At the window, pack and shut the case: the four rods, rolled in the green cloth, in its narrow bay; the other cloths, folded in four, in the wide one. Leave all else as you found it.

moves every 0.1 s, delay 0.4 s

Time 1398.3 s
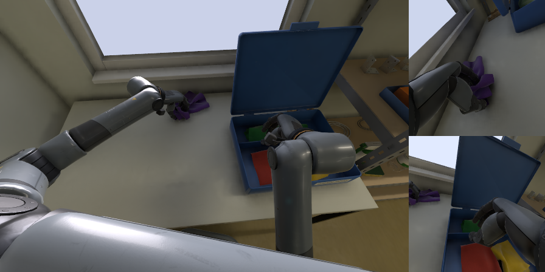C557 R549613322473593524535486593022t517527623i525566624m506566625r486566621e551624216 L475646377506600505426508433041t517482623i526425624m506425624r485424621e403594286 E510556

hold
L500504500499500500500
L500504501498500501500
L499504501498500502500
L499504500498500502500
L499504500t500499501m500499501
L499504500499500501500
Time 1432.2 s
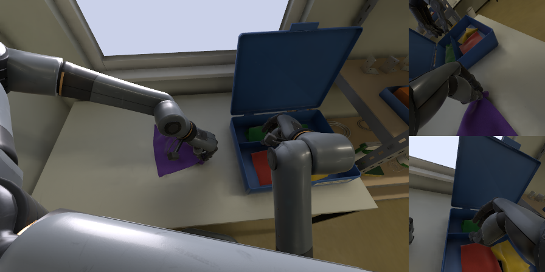C557 R549613322473593524535486593022t517527623i525566624m506566625r486566621e551624215 L502641319491600499401491489000t515462625i524448625m506449625r487452621e409543310 E510556

hold
L500500500
hold
hold
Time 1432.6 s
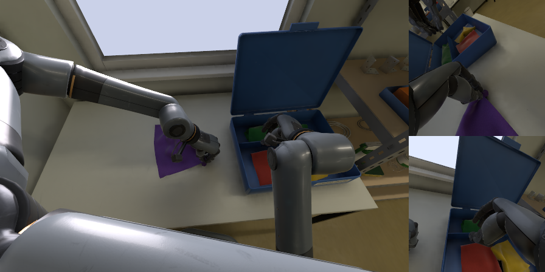C557 R549613322473593524535486593022t517527623i525566624m506566625r486566621e551624215 L504644318490599499401490491000t515462625i524448625m506449625r487452621e412545312 E510556

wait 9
Lt505469487
Lt504479491i499509496m500503497r500495500
Lt502499497i501494499m500490499r499487500
Lt501513499i501485501m500486500r498479500
Lt501516500i502482500m500486500
Lt501517500i501484499m500487500r499489500
Lt500507500i501493499m500493500
Li500499500
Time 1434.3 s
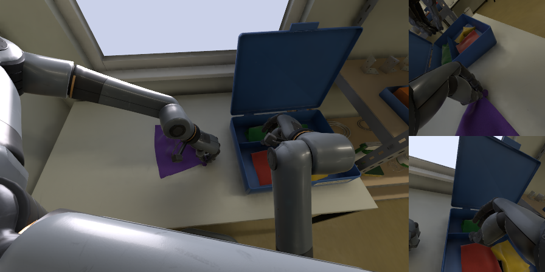C557 R549613322473593524535486593022t517527623i525566624m506566625r486566621e551624215 L504644319490599499401490491000t516461623i524446625m506444624r487445621e412545312 E510556

hold
Lt500499500i500501500
L501499500
hold
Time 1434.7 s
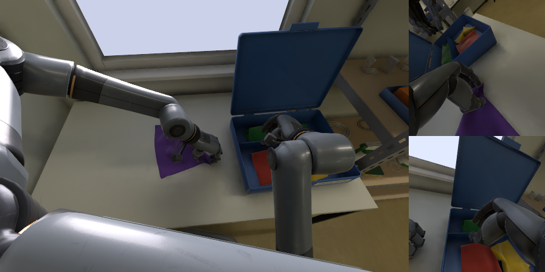C557 R549613322473593524535486593022t517527623i525566624m506566625r486566621e551624215 L504644319490599499401490491031t517477623i526429624m506430624r485430621e412545312 E510556

hold
hold
L501499500
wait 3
L500497500
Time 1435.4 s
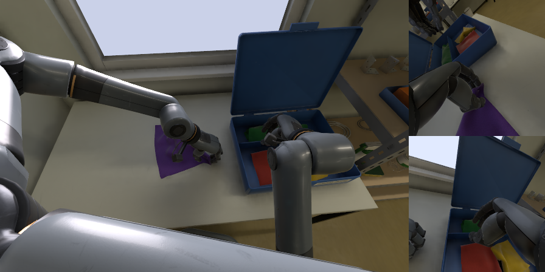C557 R549613322473593524535486593022t517527623i525566624m506566625r486566621e551624215 L504644319490599499401490491030t517476623i526430625m506430624r485430621e412545312 E510556

L501493500500499499500
L501488501500499498500
L501484501500498498500
L500481501500498497500
L499479502500498497500
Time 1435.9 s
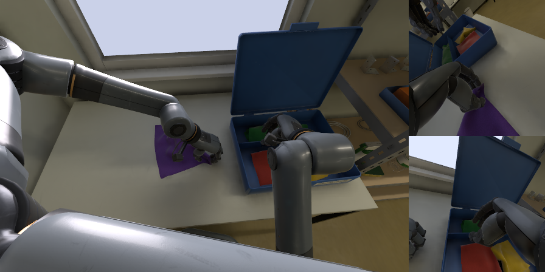C557 R549613322473593524535486593022t517527623i525566624m506566625r486566621e551624215 L504643319490600499401490491030t517476623i526430625m506430624r485430621e412545312 E510556

L496479503500498497500
L494479505500498498500
L490482505500498498500
L487484506500498498500
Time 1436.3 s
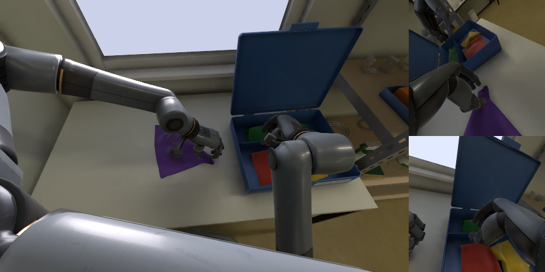C557 R549613322473593524535486593022t517527623i525566624m506566625r486566621e551624215 L504636319494600499401494488030t517476623i526430625m506430624r485430621e409542310 E510556

L485486507
L484487508500499499500
L483489508500499499500
L482490508500499499500
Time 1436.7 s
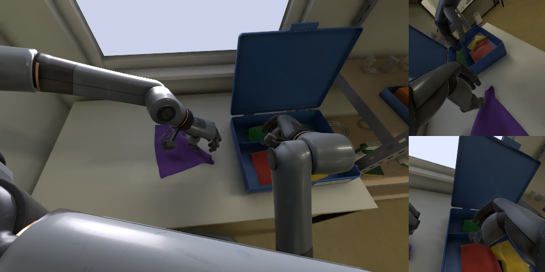C557 R549613322473593524535486593022t517527623i525566624m506566625r486566621e551624215 L501627321498600499401498485030t517476623i526430625m506430624r485430621e403539305 E510556

L481491508
L481493508500499500500
L482495508
L484496507
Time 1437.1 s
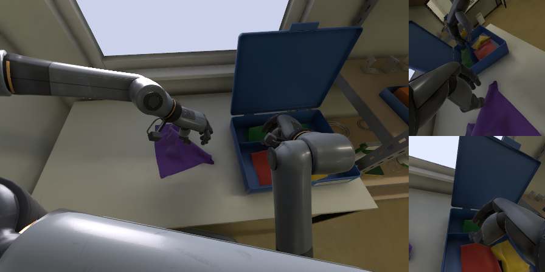C557 R549613322473593524535486593022t517527623i525566624m506566625r486566621e551624215 L494622325499600500401499483030t517476623i526430625m506430624r485430621e396537298 E510556

L488497505
L492498503
hold
L499500501
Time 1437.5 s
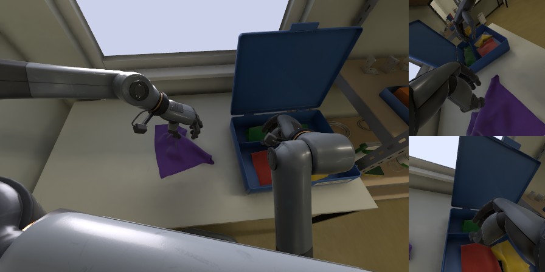C557 R549613322473593524535486593022t517527623i525566624m506566625r486566621e551624215 L486619328500600500402500482030t517476623i526430625m506430624r485430621e391537291 E510556

hold
hold
hold
B500500504
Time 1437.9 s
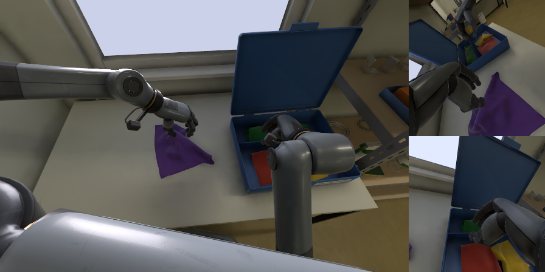C557 R549613322473593524535486593022t517527623i525566624m506566625r486566621e551624215 L483618329500600500402500482030t517476623i526430625m506430624r485430621e389536289 E510556

B500500516
B500500533
R499500500 B500500550
R498500500 L498500499 B500500561
R498500500 L498500499 B500500567
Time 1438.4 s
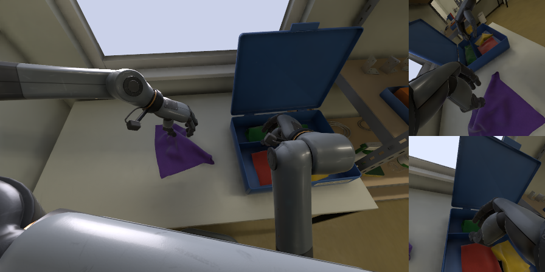C557 R549613322473593524535486593022t517527623i525566624m506566625r486566621e551624215 L483618329499600500402499482030t517476623i526430625m506430624r485430621e390536289 E510556

R499499500 B500500568
B500500565
B500500558
B500500546
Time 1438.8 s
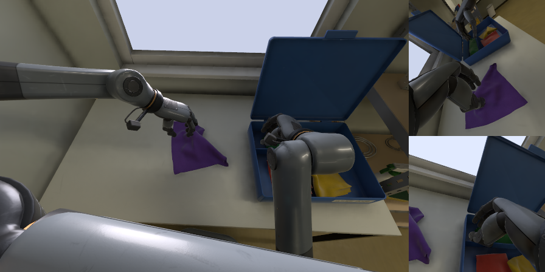C557 R549613322473593524535486593022t517527623i525566624m506566625r486566621e551624214 L483618329499600500402499482030t517476623i526430625m506430624r485430621e391536291 E510556

B500500530
B500500513
R503501499 L502500500
hold
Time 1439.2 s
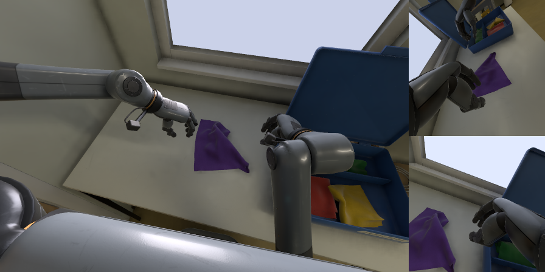C557 R549613322473593524535486593022t517527623i525566624m506566625r486566621e551624215 L483618329500600500402500482030t517476623i526430625m506430624r485430621e391536290 E510556

R501500500
hold
hold
hold
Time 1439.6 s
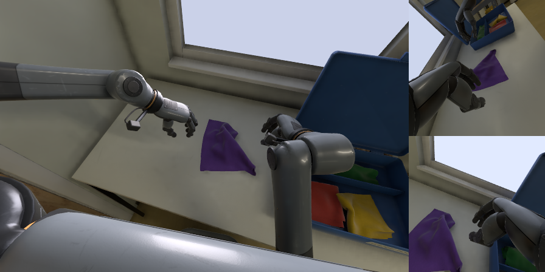C557 R549613322473593524535486593022t517527623i525566624m506566625r486566621e551624215 L483618329500600500402500482030t517476623i526430625m506430624r485430621e389536288 E510556

L501499500
hold
hold
hold
L501500500
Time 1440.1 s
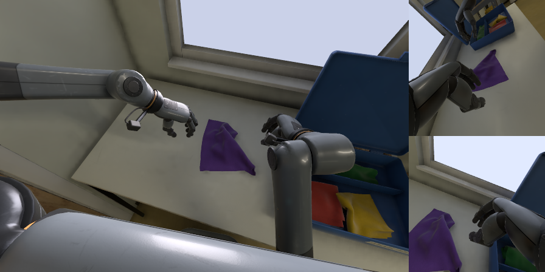C557 R549613322473593524535486593022t517527623i525566624m506566625r486566621e551624215 L483618329500600500402500482030t517476623i526430625m506430624r485430621e390536289 E510556

L504498500500500498500
L507496501499500496500
L511495502499499495500
L514494503499499493500
L518492505498499491500
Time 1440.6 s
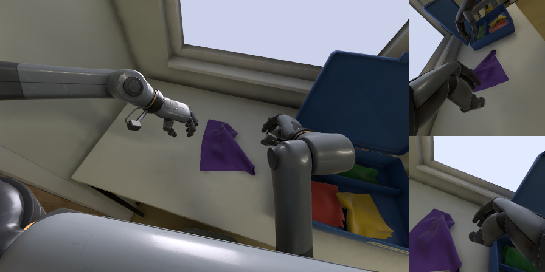C557 R549613322473593524535486593022t517527623i525566624m506566625r486566621e551624215 L484618329500600500402500482030t517476623i526430625m506430624r485430621e390536289 E510556

L521489507498498489500
L522488509498496488500
L523486512498495486500e502510505
L523485516498494485500e503512506
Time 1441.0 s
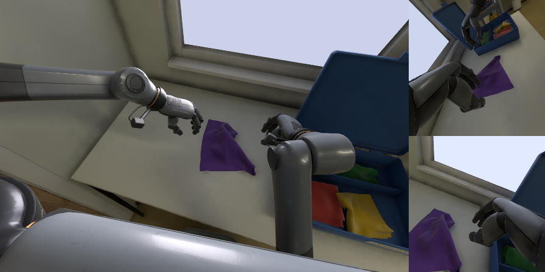C557 R549613322473593524535486593022t517527623i525566624m506566625r486566621e551624215 L489615330509600498402508481030t517476623i526430625m506430624r485430621e390538290 E510556

L522486520498492485500e503515506
L520487524498490485500e502517506
Re500499499 L517489527497488486500e504520505
L513492531496485487500e504523505
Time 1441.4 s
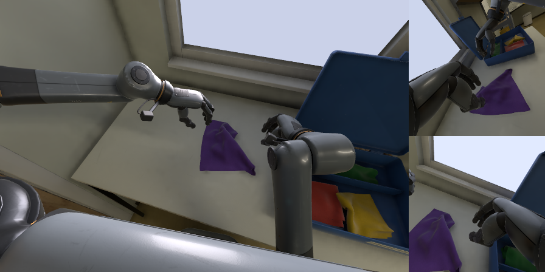C557 R549613322473593524535486593022t517527623i525566624m506566625r486566621e551624215 L500609335528596495407526475030t517476623i526430625m506430624r485430621e391542292 E510556

L508498534494484488500e503525502
L503503535493483489500e503525501
L498511534491482491500e503528499
L494519532490481494500e504529499
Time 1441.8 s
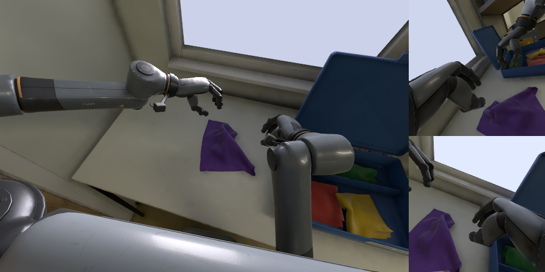C557 R549614322473593524535486593022t517527623i525566624m506566625r486566621e551623215 L509604346548588497419543460030t517476623i526430625m506430624r485430621e393549295 E510556

L490523532491481498500e505528498
L487524529496485505500e505527497
L486522523501490512500e505522498
L486519517503495517500e506519499
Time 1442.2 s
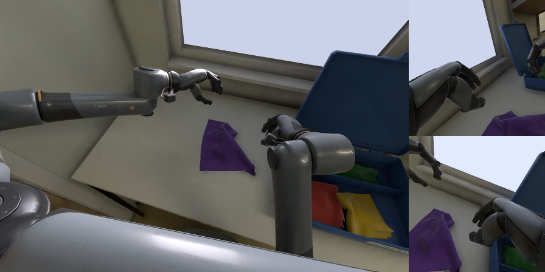C557 R549613322473593524535486593022t517527623i525566624m506566625r486566621e551624215 L510606361560580500439546436030t517476623i526430625m506430624r485430621e395559296 E510556

L487517510503501519500e506517499
L488515501502506520500e506515499
L489512495502511520500e505511500
L491509489501515519500e505510500
